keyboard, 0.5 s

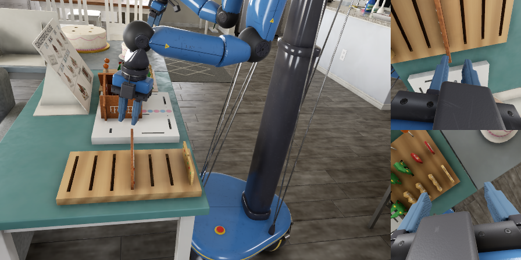R -178 296 1472, -29 94 17, 23 -10 97, 94. L -148 395 718, -13 99 0, -98 -13 15, 26. Base. Camera 549, 5 50 86, 100 -9 0

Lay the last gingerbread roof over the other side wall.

L> d16 f13 s44 k7 q16 l6
